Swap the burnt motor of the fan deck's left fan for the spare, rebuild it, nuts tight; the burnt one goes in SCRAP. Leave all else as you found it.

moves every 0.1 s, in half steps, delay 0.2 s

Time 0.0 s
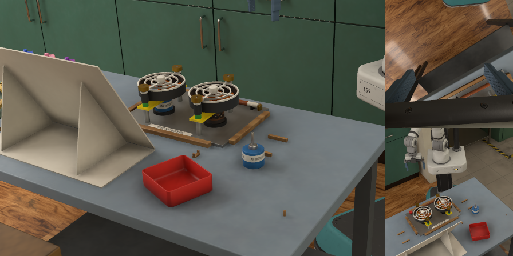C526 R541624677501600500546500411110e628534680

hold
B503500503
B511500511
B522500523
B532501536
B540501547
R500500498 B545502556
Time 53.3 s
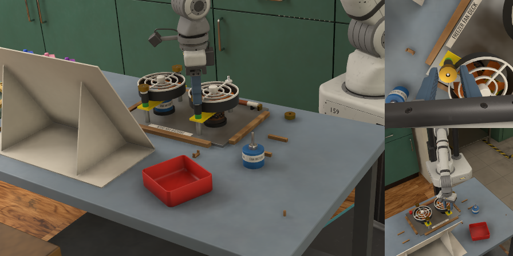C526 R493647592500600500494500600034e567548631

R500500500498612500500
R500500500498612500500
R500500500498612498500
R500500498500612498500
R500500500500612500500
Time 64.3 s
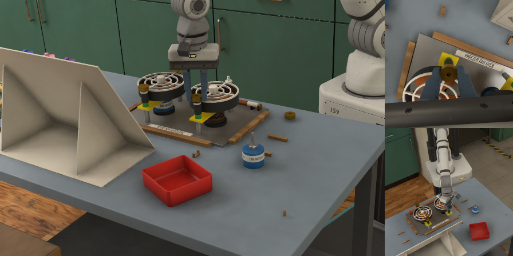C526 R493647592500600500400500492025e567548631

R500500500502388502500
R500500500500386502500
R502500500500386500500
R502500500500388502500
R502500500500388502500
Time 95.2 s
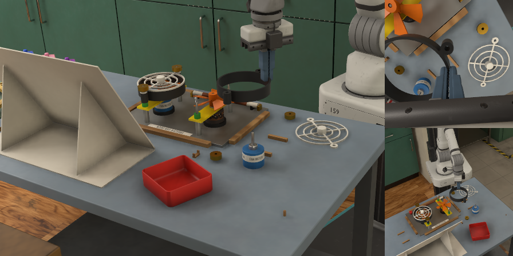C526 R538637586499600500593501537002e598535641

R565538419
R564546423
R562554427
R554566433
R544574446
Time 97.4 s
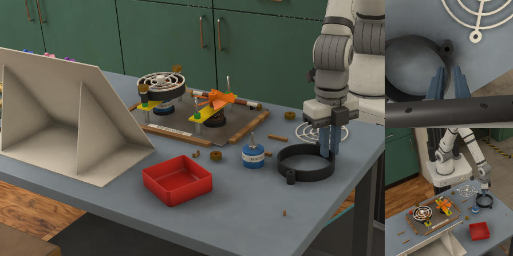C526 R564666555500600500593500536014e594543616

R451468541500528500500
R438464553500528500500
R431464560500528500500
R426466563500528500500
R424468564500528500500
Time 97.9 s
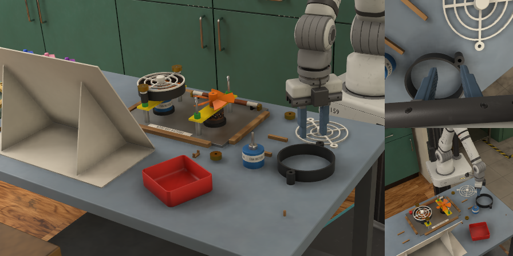C526 R554658563500600500599500517036e593540624

R423470566502528500500
R423472566502528500500
R423474566502528500500
R423474566500528502500
R423474566500528502500
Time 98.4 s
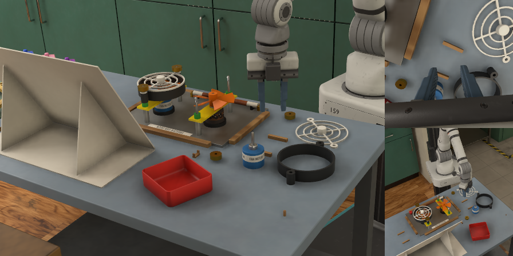C526 R532649582501600500599499488036e588538635

R423476566502528500500
R424482564502528500500
R429486557502528500500
R441490551500528502500
R458500538500528500500
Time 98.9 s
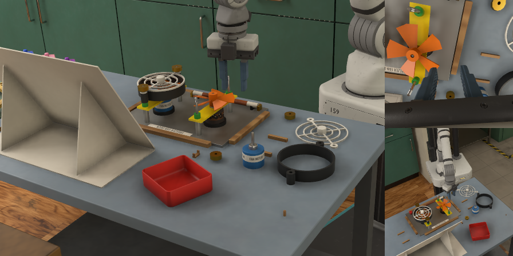C526 R512643599500600500592500462036e582539639

R473506525500526500500
R485506511502516500500
hold
hold
R500500498500500502500
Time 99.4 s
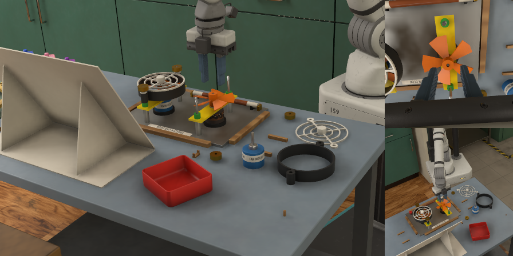C526 R503643607500600500583500444036e578540640

hold
R500506500
R498516500
R496528499
R496534497
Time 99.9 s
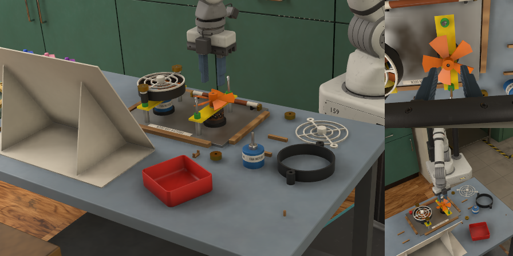C526 R503644607499600500583500444036e577541640

R498532500
R500526500
R502518500
hold
hold
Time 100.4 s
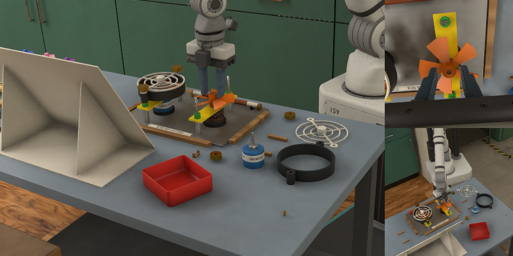C526 R503652607500600500583500444036e574542638

R500498500500500500464
hold
hold
hold
hold
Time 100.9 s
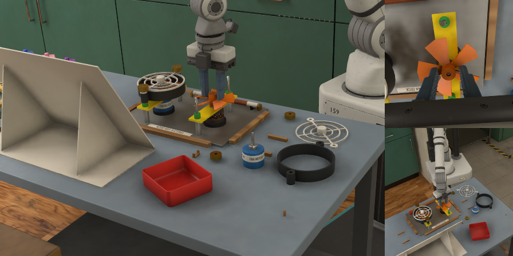C526 R503652606500600500583500444029e574542638

hold
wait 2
R500482500
R500464500
R500454502
R499454504
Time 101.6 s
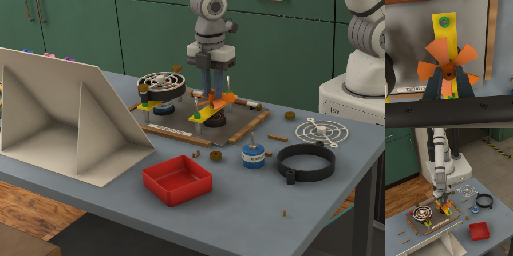C526 R503651606500600500583500444021e574542639

R487454516
R473456531
R455462550
R442466566
R434472576
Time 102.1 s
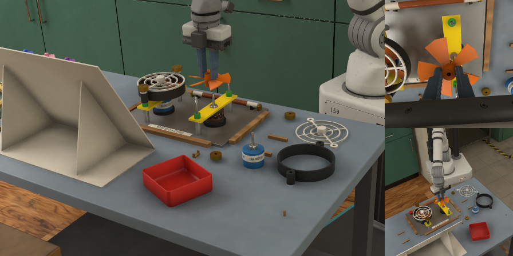C526 R500639610499600500583500444021e578540642

R431478580
R431484580
R429490582
R429498582
R429504582
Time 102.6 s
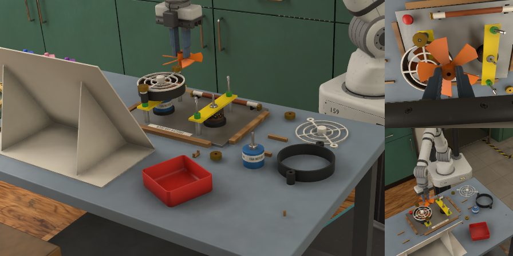C526 R483632629500600499583500444021e569543647

R431512580
R431522578
R432534576
R436544573
R444560566
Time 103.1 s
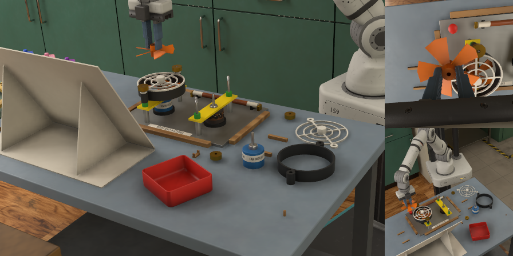C526 R462635653500600499583500444021e550555656

R450574555
R463584542
R474588527
R487578514
R495562505
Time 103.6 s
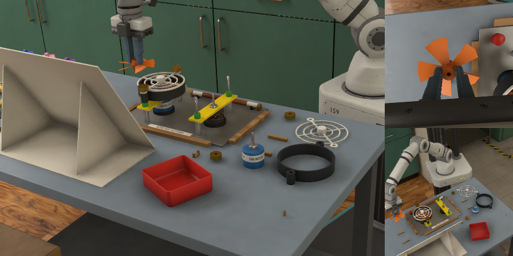C526 R449651667500600499583500444021e538566661

R500540502
R502524500
R500512500
R500506498500500500510
hold
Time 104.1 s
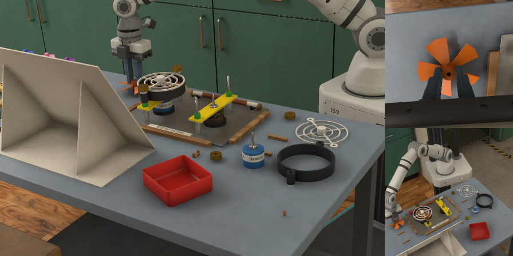C526 R447666670500600500583500444021e533572663

hold
hold
hold
hold
hold
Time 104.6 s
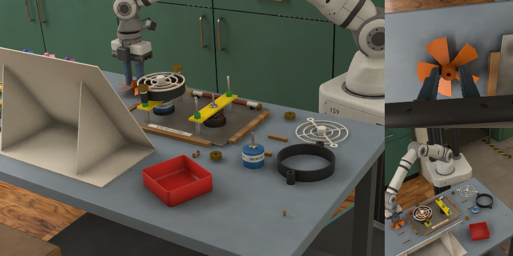C526 R447667669500600500583500444031e533573663

R502480500
R504460499
R516440491
R531430478
R550430463
R567438452
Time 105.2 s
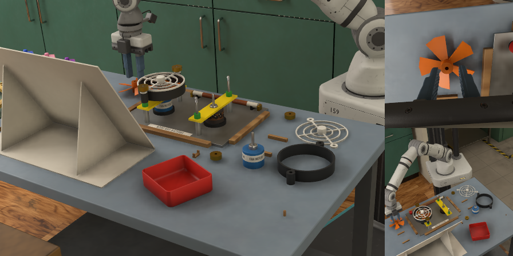C526 R450657668500600500583500444031e539566661

R576450448
R579458442
R581466441
R584472439
R586478440
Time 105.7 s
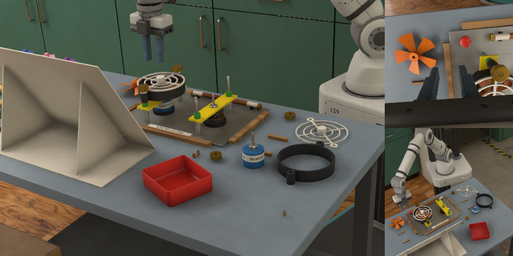C526 R466644656499600500583501444031e553552656

R586482440
R586486438
R586490438
R586496438
R584500439
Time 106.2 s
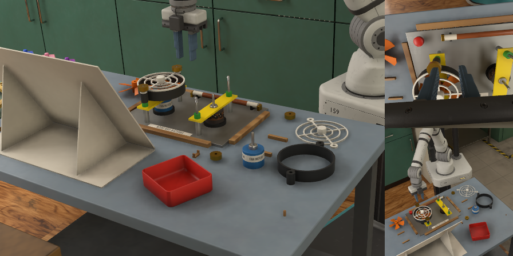C526 R492638638499600500583501444031e577540650

R576508446
R564516454
R543522468
R524522480
R510514492
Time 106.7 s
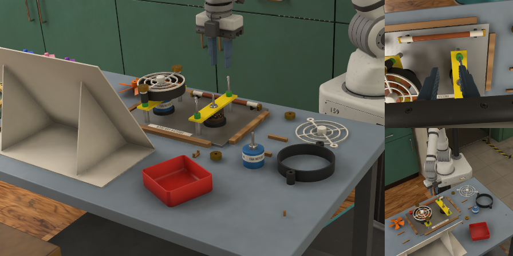C526 R510640624499600500583501444031e588536648

hold
hold
hold
hold
R498518500
R496540499
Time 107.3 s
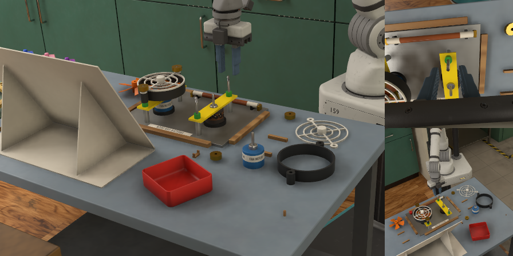C526 R514643622500600500583500444031e589536648

R496556499
R498560500
R502552500
R500536500
R500518500
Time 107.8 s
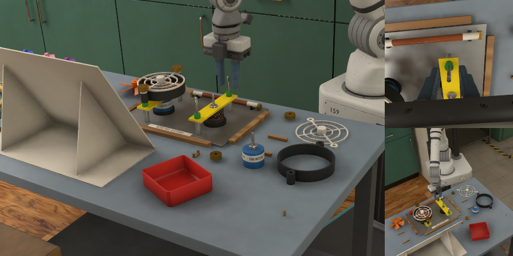C526 R513655622500600500583500444031e581539645

hold
hold
R502500500500500500469
hold
hold
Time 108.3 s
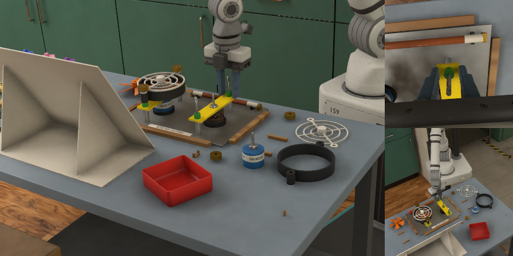C526 R513659622500600500583500444031e580539645

hold
hold
hold
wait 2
R500482500
R500466500
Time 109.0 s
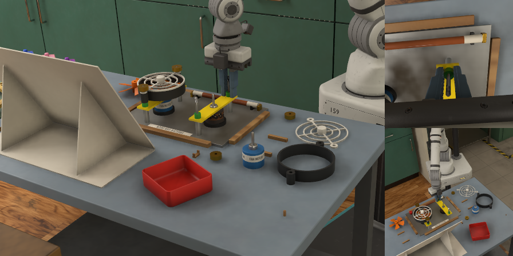C526 R513659622500600500583500444015e580539645

R500456500
R500454500
R500454500
R502456498
R507466493
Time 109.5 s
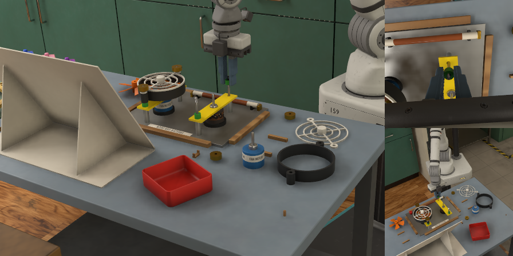C526 R513648622499600500583500444015e586537647

R515478487
R529498475
R544516464
R558532453
R566544446
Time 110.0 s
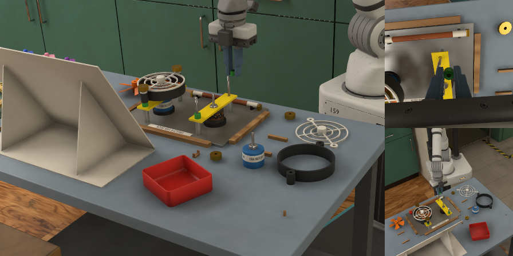C526 R518644618499600500583501444015e591536647

R566554444
R564560448
R558564453
R549566461
R532562474
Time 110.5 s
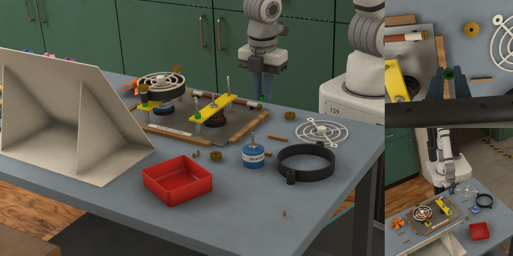C526 R535657604499600501583501444015e592536643

R515552487
R507538495
R502524498
R500512500
R500504502498500500511
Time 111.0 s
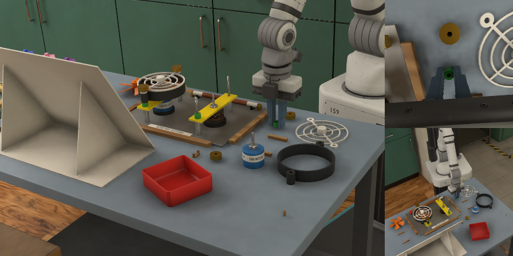C526 R541671599500600500583501444015e586539635

hold
hold
hold
hold
hold
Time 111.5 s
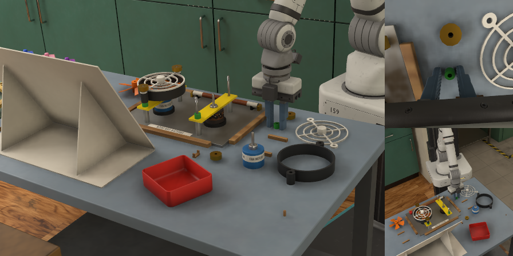C526 R541672599500600499583500444025e585539634

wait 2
R502488498500502498505
R500472498
R486460497500500500500
R470456496
R451452492
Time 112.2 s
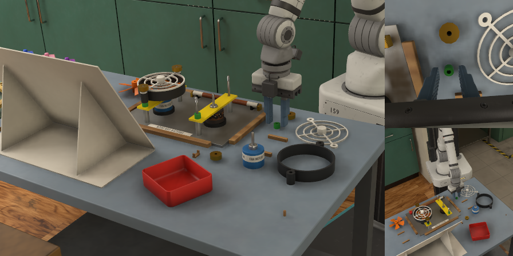C526 R540667599500600500583500444030e588538636

R435446491
R425444489
R417444487
R415446487
R413450487
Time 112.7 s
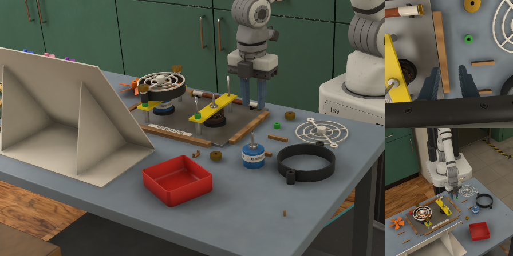C526 R525654596500600500583499444030e586538638

R413454489
R413462487
R423474489
R436488491
R458504494
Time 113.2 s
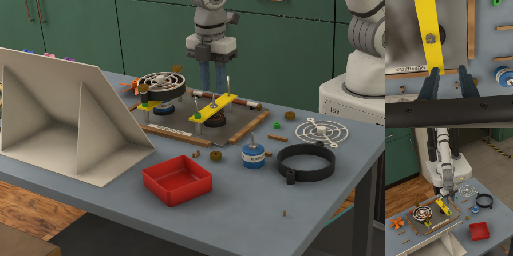C526 R499641592501600500583499444030e573544634

R476514497
R490512498
R498504500
hold
hold
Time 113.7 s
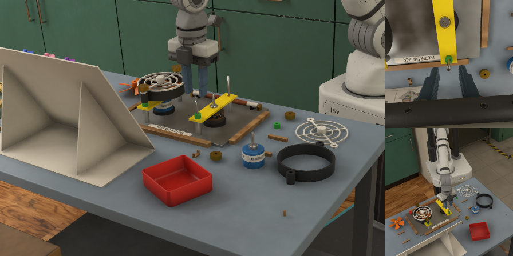C526 R493643592500600500583499444030e568547632

R500518498
R498538498
R498556498
R500562500
R502552500
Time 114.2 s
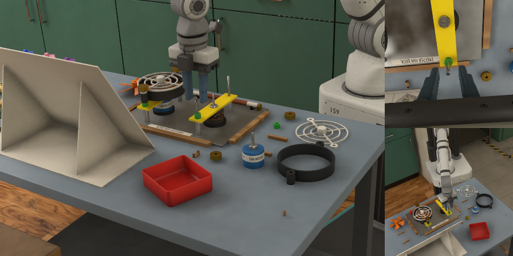C526 R493648591500600500583500444030e566548631

R500534500
R500516500
hold
hold
R500500502502500500470
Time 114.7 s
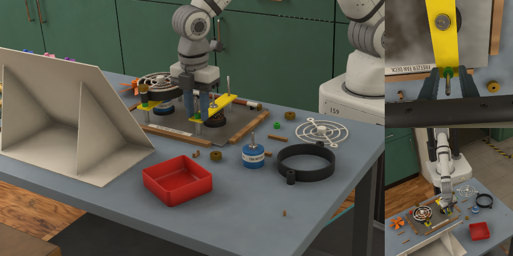C526 R493658591500600500583500444030e562551629

hold
hold
hold
hold
hold
hold
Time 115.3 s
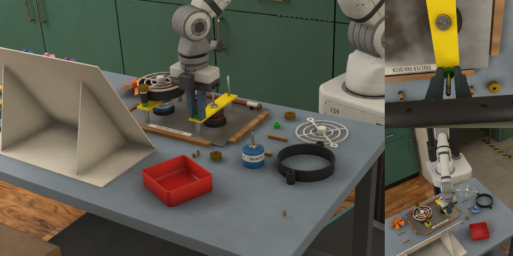C526 R493659591500600500583500444015e562551629

hold
R502482500
R502466500
R502456500
R500454500
R500452500
R502454498
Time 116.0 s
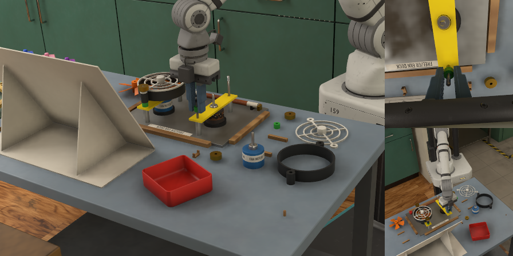C526 R493653591500600501583500444015e564549630

R511466496
R520480492
R537498487
R555516480
R573532474
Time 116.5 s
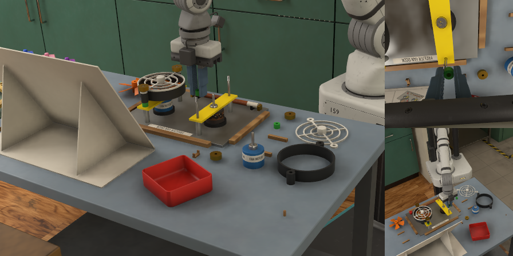C526 R495643590500600500583500444015e569546632

R580544469498500500500
R582554469
R579558471
R570564475
R559566479
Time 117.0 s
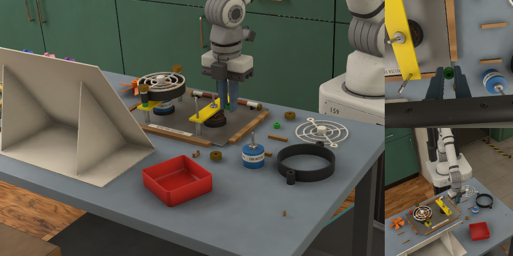C526 R514652584500600500583500444015e577543630

R540562486
R522552492
R507538497
R500524498
R500510500
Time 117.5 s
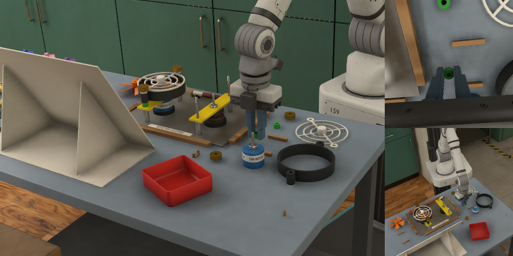C526 R527670579500600500583500444015e576546623

R500504500500500500511
hold
hold
hold
hold
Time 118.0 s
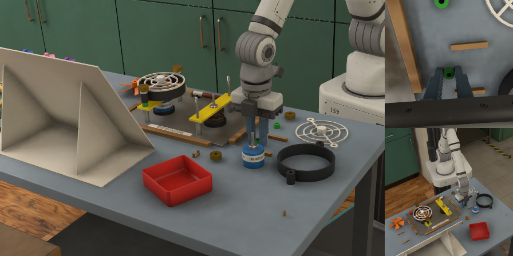C526 R527672579500600500583500444025e575547622

hold
R502486500500500500525
R502466502
R494444511
R487432522
R478430540
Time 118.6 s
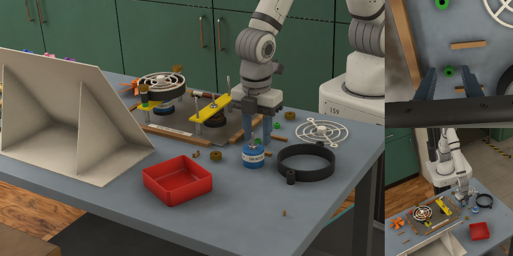C526 R527669579500600500583500444044e577545624

R468432557
R460438567
R457444571
R456454575
R456462577
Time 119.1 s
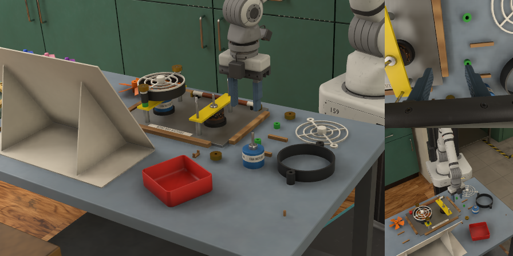C526 R519649593500600499583500444051e584539637

R460474569
R465486560
R475498542
R485508525
R493508513
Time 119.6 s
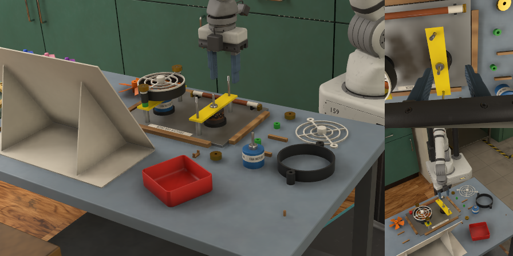C526 R510642609500600499583499444051e584538643

hold
hold
hold
R498514498
R498528500500498502500
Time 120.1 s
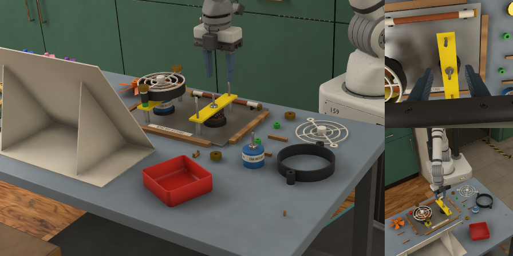C526 R508643613500600500583500444051e582538644

R498544500
R500552500
R500552500
R500546500
R500534500
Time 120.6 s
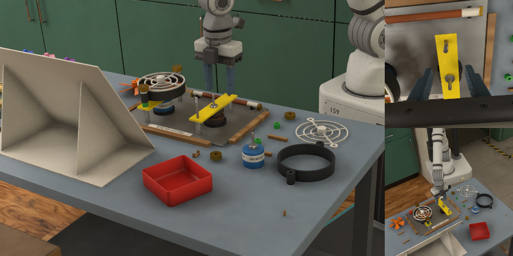C526 R507653613500600500583500444051e578540642

R500524500
R502512500
hold
hold
R498500500500500500460
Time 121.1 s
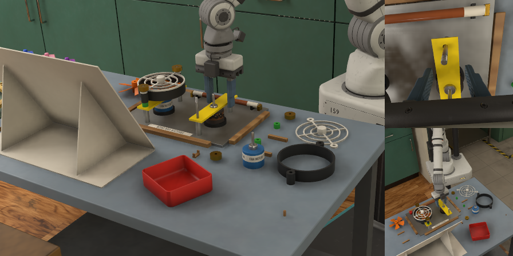C526 R508660613500600500583500444051e574542640

R498500500500500500460
R500500500500500500460
hold
R500498500500500500460
R500498500500500500490
R500500500500500500490
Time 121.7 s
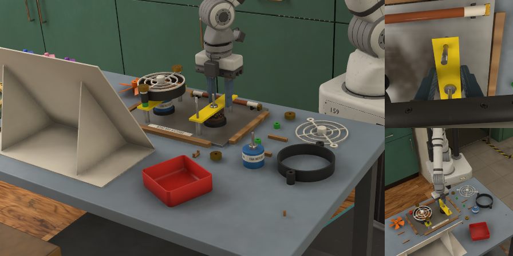C526 R507660613500600500583500444036e574542640

R500500500500500500490
R500500500
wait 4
R500482500
R500464500
R502452500
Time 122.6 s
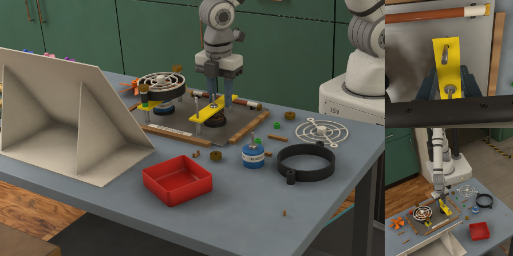C526 R507660613500600500583500444035e575542640

R500450500
R500450500
R500452498
R502460490
R503470474
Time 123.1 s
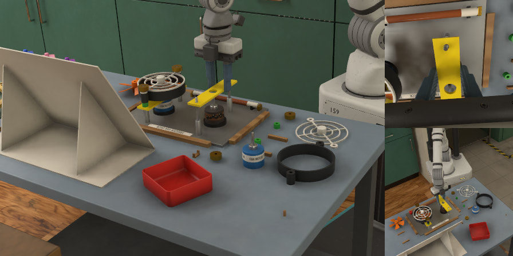C526 R507648613499600500583500444035e580539643

R506480448
R509484424
R511490406
R511494394
R512498390
